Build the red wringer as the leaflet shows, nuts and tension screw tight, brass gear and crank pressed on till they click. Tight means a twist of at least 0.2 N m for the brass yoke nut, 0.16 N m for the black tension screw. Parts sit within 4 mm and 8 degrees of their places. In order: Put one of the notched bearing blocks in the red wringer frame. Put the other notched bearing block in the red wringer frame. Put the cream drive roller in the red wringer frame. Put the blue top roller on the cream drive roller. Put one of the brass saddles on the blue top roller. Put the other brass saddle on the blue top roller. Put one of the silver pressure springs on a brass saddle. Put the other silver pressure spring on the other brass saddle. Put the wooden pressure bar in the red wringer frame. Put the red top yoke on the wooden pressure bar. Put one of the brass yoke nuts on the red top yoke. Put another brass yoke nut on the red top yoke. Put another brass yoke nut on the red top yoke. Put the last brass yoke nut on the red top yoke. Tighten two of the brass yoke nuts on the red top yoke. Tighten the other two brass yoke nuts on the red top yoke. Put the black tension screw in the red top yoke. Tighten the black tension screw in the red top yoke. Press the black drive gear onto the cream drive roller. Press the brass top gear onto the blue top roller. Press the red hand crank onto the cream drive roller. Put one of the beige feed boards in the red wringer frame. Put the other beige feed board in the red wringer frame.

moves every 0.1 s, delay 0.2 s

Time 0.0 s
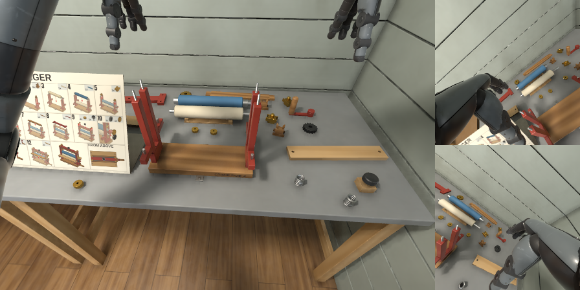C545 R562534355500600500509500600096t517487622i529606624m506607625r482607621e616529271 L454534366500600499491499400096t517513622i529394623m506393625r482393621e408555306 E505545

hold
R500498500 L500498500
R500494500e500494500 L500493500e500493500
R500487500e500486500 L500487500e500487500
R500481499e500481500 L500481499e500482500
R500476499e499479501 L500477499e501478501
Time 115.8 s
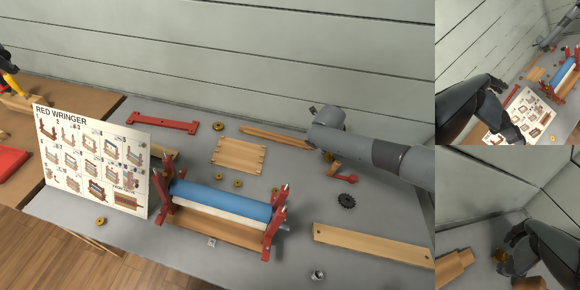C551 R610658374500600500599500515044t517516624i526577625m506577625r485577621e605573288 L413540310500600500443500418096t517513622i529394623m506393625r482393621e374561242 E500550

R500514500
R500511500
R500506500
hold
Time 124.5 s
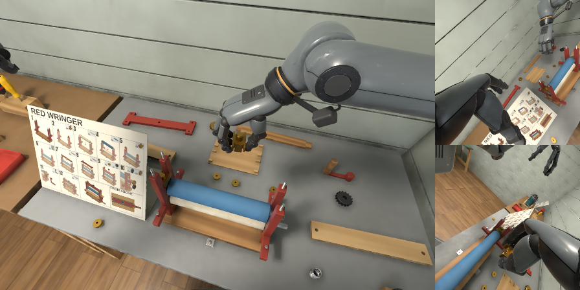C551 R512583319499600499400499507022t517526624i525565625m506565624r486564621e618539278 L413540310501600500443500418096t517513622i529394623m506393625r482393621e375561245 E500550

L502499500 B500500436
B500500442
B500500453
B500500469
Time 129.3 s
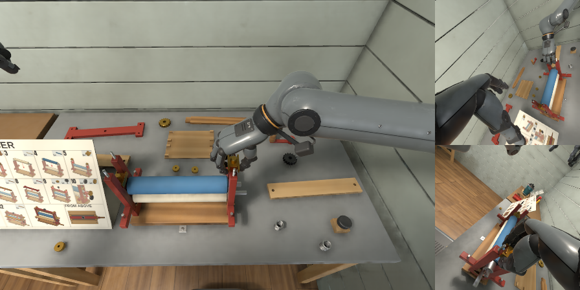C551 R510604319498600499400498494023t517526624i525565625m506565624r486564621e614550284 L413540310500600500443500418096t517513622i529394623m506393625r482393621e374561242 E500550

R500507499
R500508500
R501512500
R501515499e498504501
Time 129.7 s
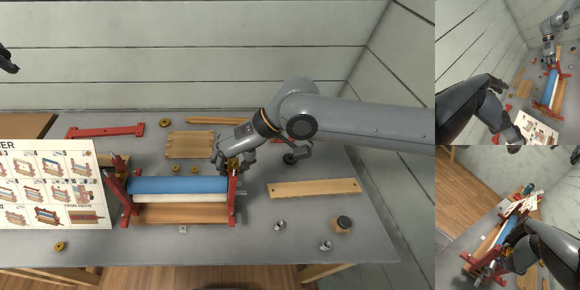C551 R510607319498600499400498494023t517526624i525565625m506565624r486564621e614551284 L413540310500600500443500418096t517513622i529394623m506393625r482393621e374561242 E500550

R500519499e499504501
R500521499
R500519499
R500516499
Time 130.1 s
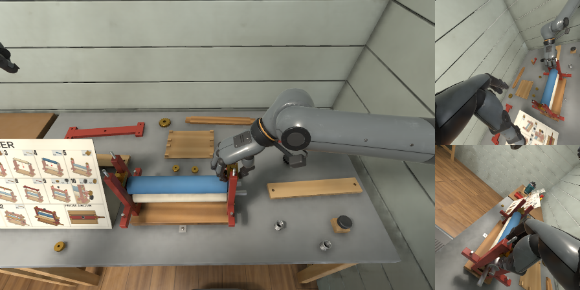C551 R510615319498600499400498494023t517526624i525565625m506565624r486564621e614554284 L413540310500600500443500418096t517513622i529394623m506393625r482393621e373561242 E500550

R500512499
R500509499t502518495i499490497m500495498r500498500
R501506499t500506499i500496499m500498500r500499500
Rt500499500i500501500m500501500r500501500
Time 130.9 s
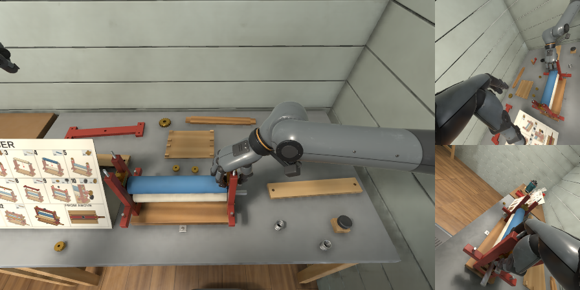C551 R510621319498600499400498494026t517523624i525567625m506566623r486565621e613557285 L413540310500600500443500418096t517513622i529394623m506393625r482393621e374561242 E500550

Rt500494499i501507500m500510501r499508500
Rt500496500m500512501
Rt500499500m500511501
Rt500501500
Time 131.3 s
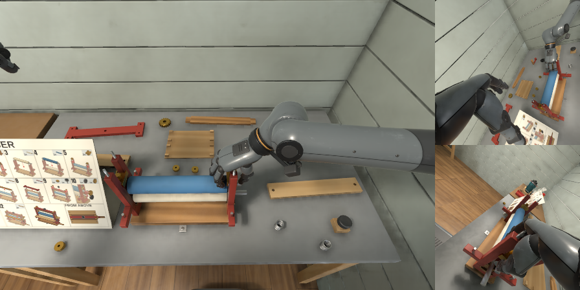C550 R510621319498600500400498494038t517519624i526574625m506573624r485573621e613557285 L413540310500600500443500418096t517513622i529394623m506393625r482393621e374561242 E500550

Rm500506502
Ri500499500
hold
hold
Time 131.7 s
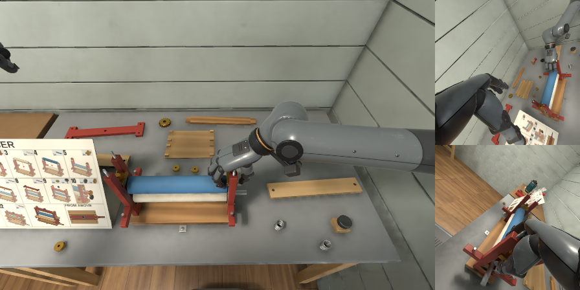C550 R510620319498600500400498494040t517519624i526574625m506577624r485574621e613557285 L413540310500600500443500418096t517513622i529394623m506393625r482393621e374561242 E500550

R501498499
R501490499m500503502
R501479500m500498500
R501470500m500494499
R500464500
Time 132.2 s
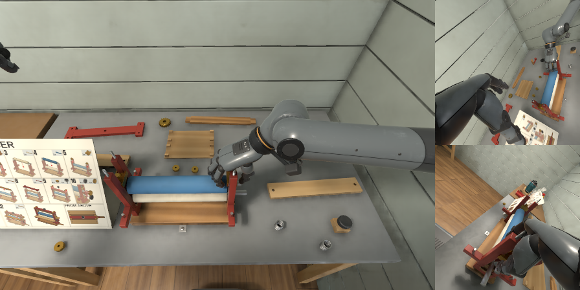C551 R510619319498600499400498494041t517519624i526574625m506581626r485574621e614556284 L413540310500600500443500418096t517513622i529394623m506393625r482393621e374561242 E500550

R499461500m500496499
R499464500
R500470500
R501478500e499487500
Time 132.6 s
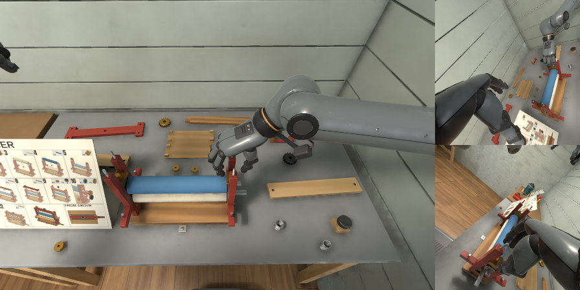C551 R510602319498600500400498494038t517520624i526574625m506575625r485574621e615548284 L413540310500600500443500418096t517513622i529394623m506393625r482393621e373561242 E500550

R500485500
R500492500
hold
hold
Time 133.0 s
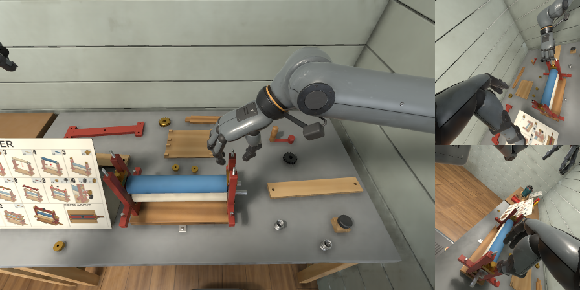C551 R510592319498600499400498494038t517520624i526574625m506574624r485574621e614543284 L413539310500600500443500418096t517513622i529394623m506393625r482393621e373560242 E500550

hold
R500500500t500499500i500502500m500499500
Rt500492501i501510501m500491497r500495498
Rt500481501i502521501m500478480r501481487
Rt500473499i502524500m500472461r502469468
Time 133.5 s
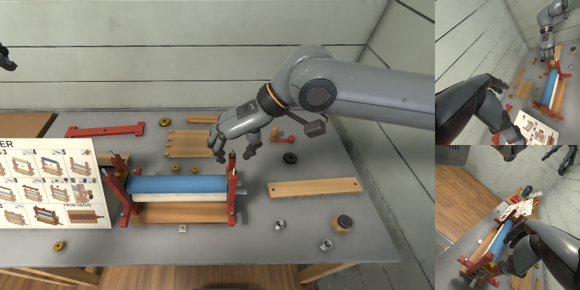C551 R510592319498600499400498494038t517519624i526575625m506574624r485574621e614543284 L413539310500600500443500418096t517513622i529394623m506393625r482393621e373560242 E500550

Rt500475497i502522497m500480456r502472455
Rm500492471r501484463
Rt500492498m500498490
Rm500499496r500499493
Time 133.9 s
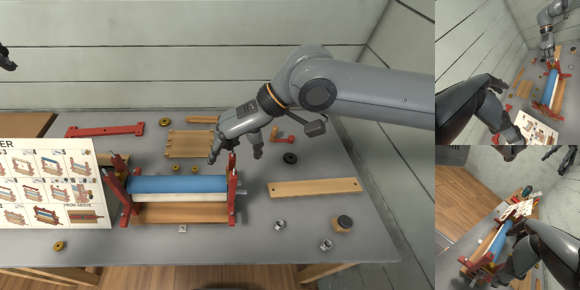C551 R510592319498600499400498494067t517490623i529603624m506544579r487540577e614543284 L413539310500600500443500418096t517513622i529394623m506393625r482393621e373560242 E500550

Rm500500498r500500495
Rr500501496
B493500500
B479500500
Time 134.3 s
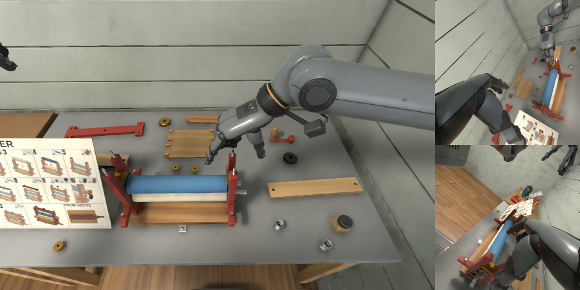C551 R510592319498600499400498494071t517487622i529605623m506544575r487539568e614543284 L413539310500600500443500418096t517513622i529394623m506393625r482393621e373560242 E500550

B464500500
B454500500
B450500500
B453500500
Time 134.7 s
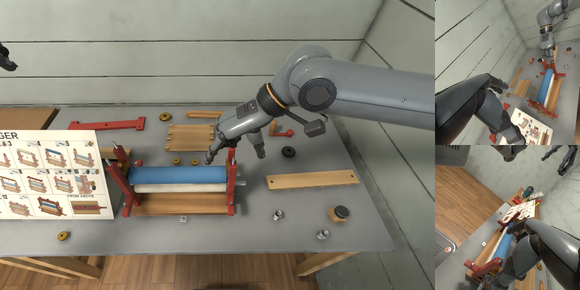C551 R510592318498600498400498494071t517487622i529605623m506544575r487540567e614543285 L413539310500600499443499418096t517513622i529394623m506393625r482393621e373560243 E500550

B463500499
B479500499
hold
hold
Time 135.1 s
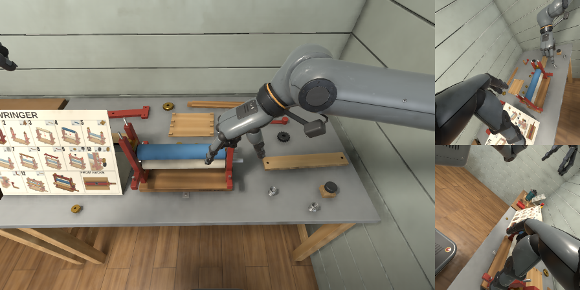C550 R510592319498600500400498494071t517487622i529605623m506544575r487540567e615544285 L413539311500600500443501418096t517513622i529394623m506393625r482393621e373560244 E500551

hold
hold
hold
hold
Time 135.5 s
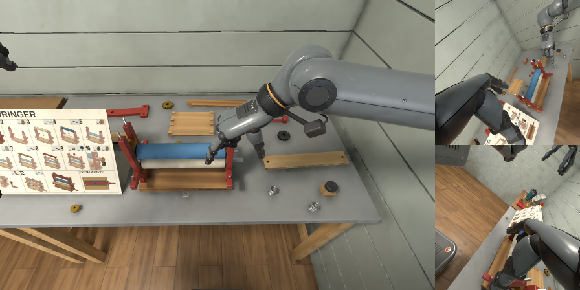C551 R510592319498600499400498494071t517487622i529605623m506544575r487540567e614543283 L413539310500600499443500418096t517513622i529394623m506393625r482393621e373560241 E500550

hold
hold
hold
hold
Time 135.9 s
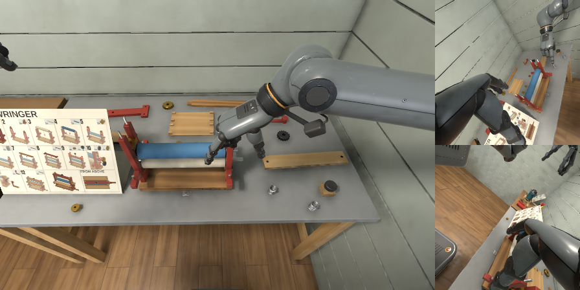C551 R510592319498600499400498494071t517487622i529605623m506544575r487540567e614543284 L413539310500600500443500418096t517513622i529394623m506393625r482393621e373560242 E500550

hold
R502503500500497500500t500511502i499490502
R505507503500494500500t500517502i498484502
R508511505500491500500t500517501i498484501
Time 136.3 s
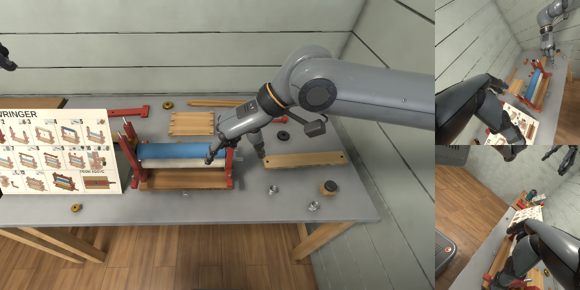C550 R510592319498600499400498493069t517489622i529604624m506544575r487540567e614544284 L413539310500600500443500418096t517513622i529394623m506393625r482393621e373560242 E500550

R510513505500488500500t500512500i499488500
R512516505500485500500t500511500i499490500
R514519506500484500500t500509500i499488500
R515521508501483500500t500508500i499490500
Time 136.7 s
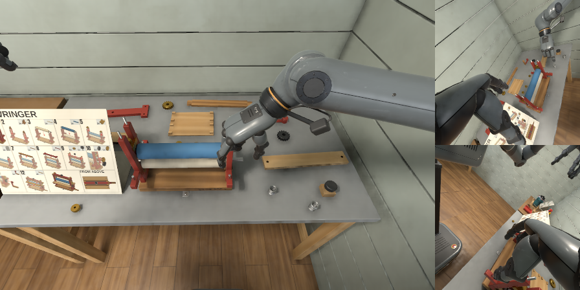C551 R514597321498600499402498478043t517506624i527587625m506544575r487540567e614546284 L413539310500600500443500418096t517513622i529394623m506393625r482393621e373560242 E500550

R515522508501482500500t500504500i500495500
R516523508501482500500i500497500
R518524508502482501500t500501500i500499500
R520526509503482503500t500502500
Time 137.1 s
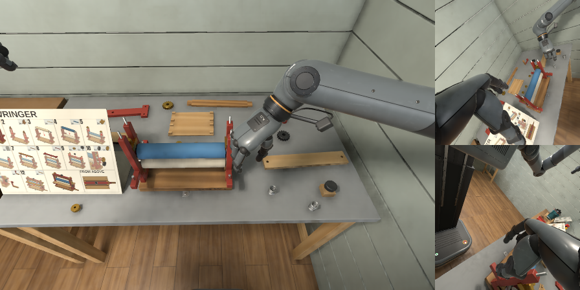C551 R521608325498600500413498450029t517514624i526576625m506544575r487540567e612554287 L413539310500600500443500418096t517513622i529394623m506393625r482393621e373560242 E500550

R522529510505484505500i500497500r500500499e501510497
R524532510507486508500t500507499i499492498m500500498r500500498e505510492
R527533510508489511500t500501500i500499500m500499500r500500499e508512487
R526532510509494513500t500501500i500503500m500499500
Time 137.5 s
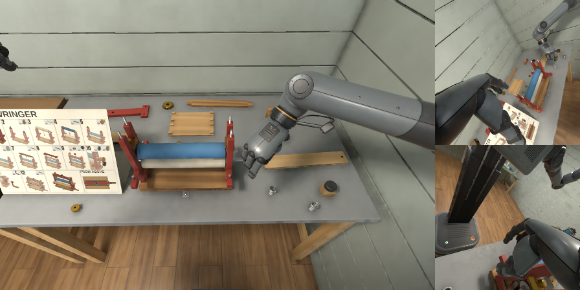C551 R529619329490599504427496432027t517516624i526574625m506544575r487540567e612558287 L413539310500600500443500418096t517513622i529394623m506393625r482393621e373560242 E500550

R525530510510497514500m500500501r500500501
R524529508510499515500t500499500
R522527508510500514500
R518524507509500512500
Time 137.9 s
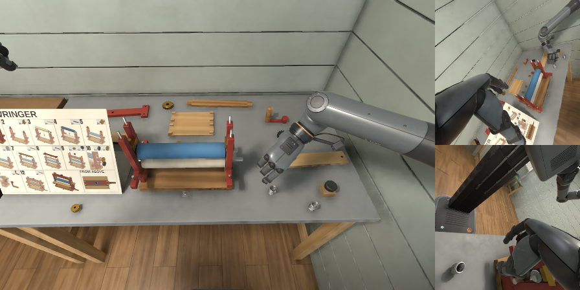C551 R540634334466593517435490425025t517518624i526575625m506544575r487540566e617565277 L413539310500600500443500418096t517513622i529394623m506393625r482393621e373560242 E500550

R515520506507500510500
R511515504505500508500
R507509502503500506500
R503505501
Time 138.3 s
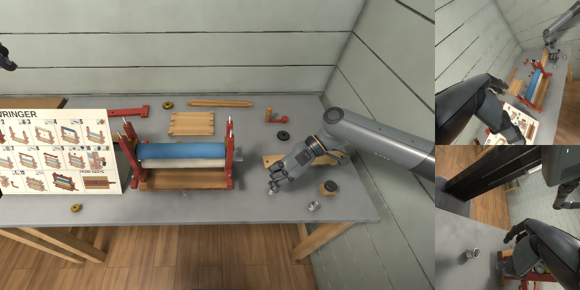C551 R546642337453584526436488424026t517517623i526575625m506544575r487540567e618569273 L413539310500600500443500418096t517513622i529394623m506393625r482393621e373560242 E500550

hold
R500500500
hold
hold
R500506499
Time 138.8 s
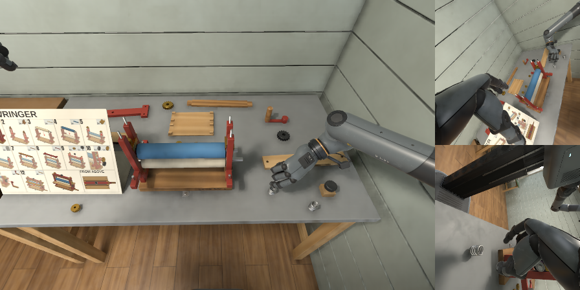C551 R548644338450582528437487424026t517517623i526575625m506544575r487540567e618572272 L413539310500600500443500418096t517513622i529394623m506393625r482393621e373560242 E500550

R501513498e498504501
R501519497e498504500
R501521496
R500520496
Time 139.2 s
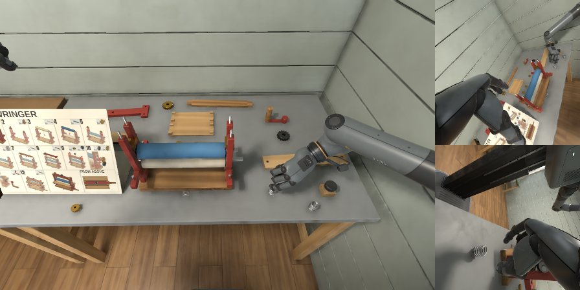C551 R548648337450582528437487424026t517517623i526575625m506544575r487540567e617573272 L413539310500600500443500418096t517513622i529394623m506393625r482393621e373560242 E500550

R501518498
R501516499
R500515499
R500514500
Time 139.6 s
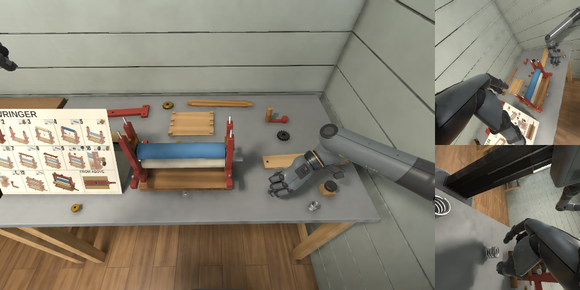C551 R548657336450582528437487424026t517517623i526575625m506544575r487540567e615578273 L413539310500600500443500418096t517513622i529394623m506393625r482393621e373560242 E500550

R500511500
R500506500
hold
hold
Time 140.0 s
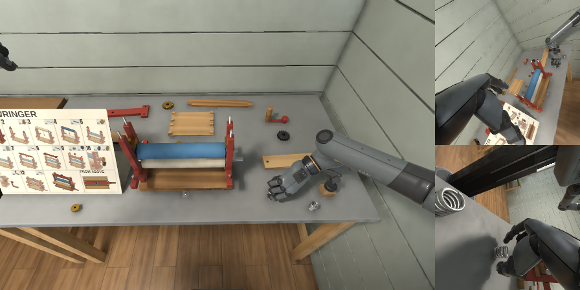C551 R548662336450582528437487424026t517517623i526575625m506544575r487540567e613580273 L413539310500600500443500418096t517513622i529394623m506393625r482393621e373560242 E500550

Rt500503500i500498500
Rt500509500i499492500
R500500500t500512500i499488500
Rt500511500i499488500
Rt500502500i500497500
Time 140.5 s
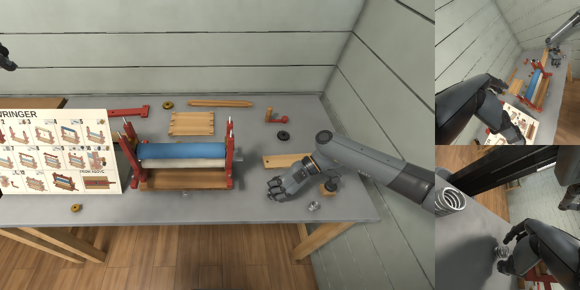C551 R548662336450582528437487424016t517524624i526569625m506544575r487540567e613580273 L413539310500600500443500418096t517513622i529394623m506393625r482393621e373560242 E500550

Rt501505499i500495498m500500498r500500498
Rt501509498i499492497m500500497r500500497
Rt501510497i499491497
Rt501510497i499491497m500500497r500500497
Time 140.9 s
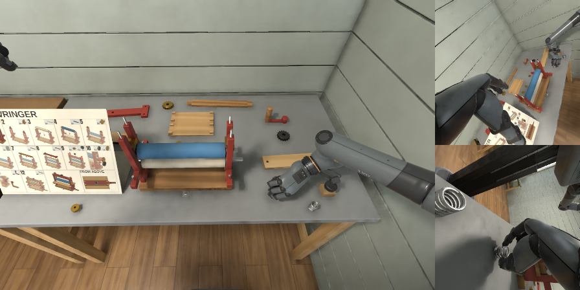C551 R548662336450582528437487424010t517528624i525564624m506544573r487540565e613580273 L413539310500600500443500418096t517513622i529394623m506393625r482393621e373560242 E500550

Rm500500497r500500497
R500499500m500500497
R500495500i499491498m500500497r500500497
R500490500t503510498m500500497
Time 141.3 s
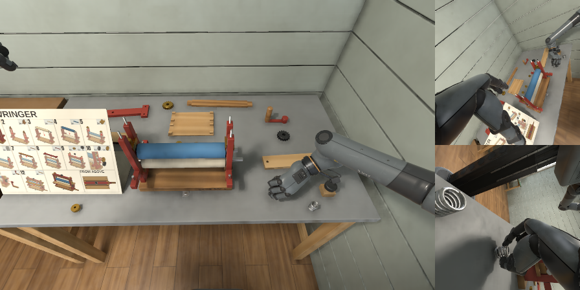C551 R548662336450582528437487424009t516528623i525564624m506544570r487540562e613580273 L413539310500600500443500418096t517513622i529394623m506393625r482393621e373560242 E500550

R500487500
R500485500m500500497r500501497
R500483500e506489498
R500482500e506488499
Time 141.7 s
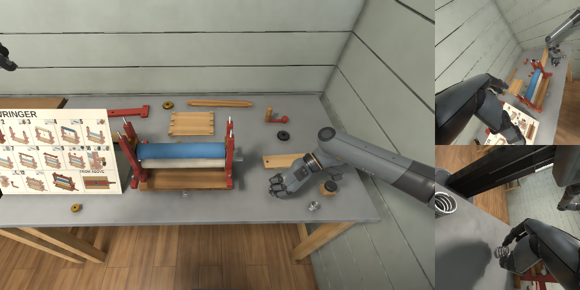C551 R548656336450582528437487424009t516529623i525564625m506544567r487540559e615578272 L413539310500600500443500418096t517513622i529394623m506393625r482393621e373560242 E500550

R501485500m500501498r500501499e505490498
R500488500
R499493500
hold
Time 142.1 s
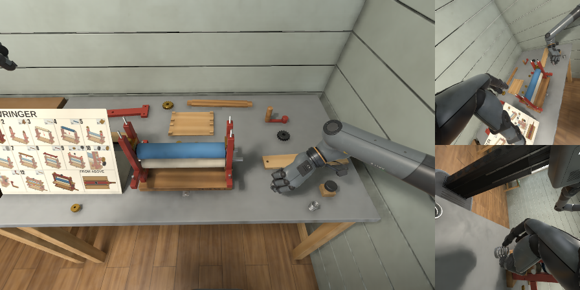C551 R548650336450582528436487424009t516529623i525564625m506545564r487542557e617574272 L413539310500600500443500418096t517513622i529394623m506393625r482393621e373560242 E500550

hold
hold
Re499511493
Re496524486
Re493530484
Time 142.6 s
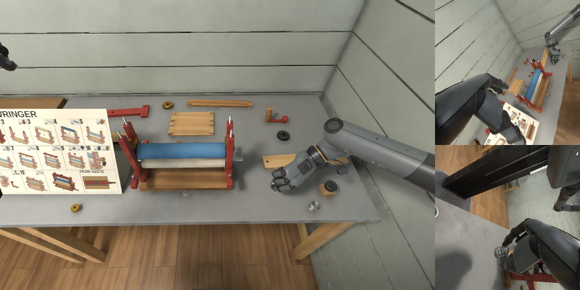C551 R548649336450582528437487424009t516529623i525564625m506545564r487542557e617573272 L413539310500600500443500418096t517513622i529394623m506393625r482393621e373560242 E500550

Re491531484
Re488532484
Re484532485
R499501499e481532486
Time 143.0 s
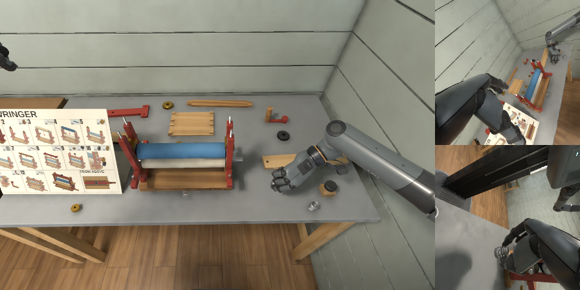C551 R548649336450582528437487424009t516529623i525564625m506545564r487542557e613589264 L413539310500600500443500418096t517513622i529394623m506393625r482393621e373560242 E500550

Re477532488
R499500500500500500500e473531490
Re470530492
Re467528494
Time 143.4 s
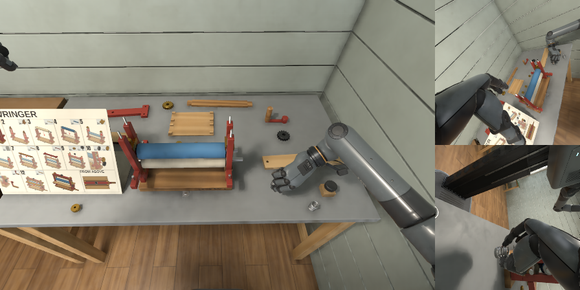C551 R548649336450582528437487424009t516529623i525564625m506545564r487542557e603603258 L413539310500600500443500418096t517513622i529394623m506393625r482393621e373560242 E500550

R499500499e464525496
Re463521498
R499500500500500500500e474513500
Re489505501
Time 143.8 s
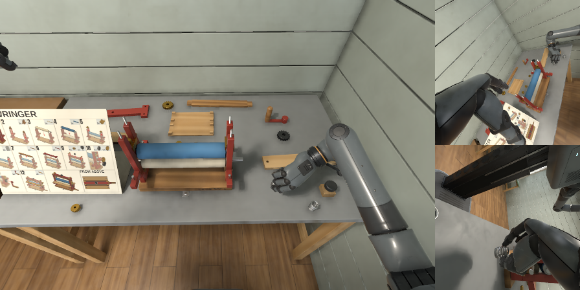C551 R548649336450582528437487424009t516529623i525564625m506545564r487542557e592612256 L413539310500600500443500418096t517513622i529394623m506393625r482393621e373560242 E500550

hold
hold
Rt504509498i499490497r500501500
R499498500
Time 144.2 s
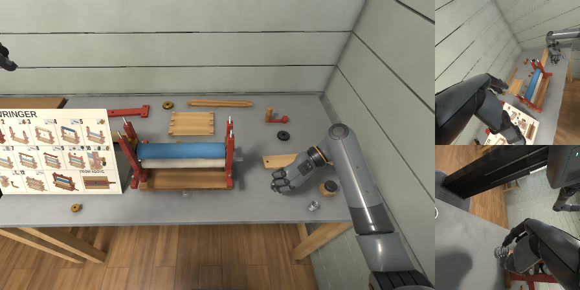C551 R548649336450582528436487424009t516529623i525564625m506545564r487542557e585615256 L413539310500600500443500418096t517513622i529394623m506393625r482393621e373560242 E500550

R499492500500501500500e509496499
R500484500500502500500e517492498
R501475500500503500500e522489498
R501466500500503500500e527485499
